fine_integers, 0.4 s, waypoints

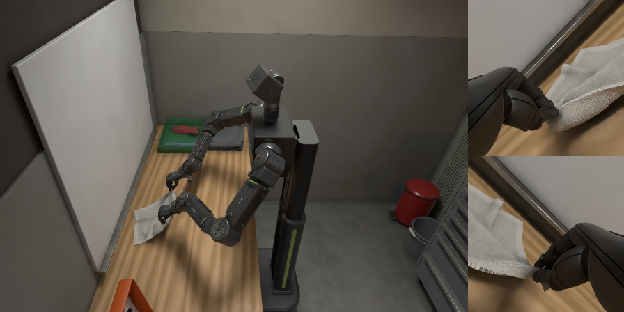R 537 -100 106, 19 1 -98, 98 5 19, 0, tips 13 30 105, 18 43 106, 4 41 106, -11 39 103, -23 40 92. L 534 114 103, 17 -3 -98, -98 12 -17, 0, tips 11 -41 102, 18 -37 104, 2 -41 106, -11 -38 102, -23 -40 92. Base. Camera 238 1165 1254, -2 -81 -59, -100 1 2
53742,-9973,10644,20637,21777,2142,0,1257,3015,10473,1789,4282,10572,356,4065,10600,-1089,3851,10273,-2284,3985,9184,53411,11444,10315,-20098,22631,-2108,0,1141,-4142,10179,1789,-3750,10386,242,-4125,10575,-1058,-3828,10239,-2324,-3980,9189,0,0,0

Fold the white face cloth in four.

52742,-9961,13044,20518,22151,1918,0,1858,7025,7939,1492,1929,9286,456,2753,9771,-1078,3912,10254,-2278,3982,9184,52611,11454,12915,-20194,22549,-2103,0,1806,-7105,8113,1436,-1759,9134,478,-2847,9864,-1058,-3823,10239,-2356,-4030,9184,11,-33,-2
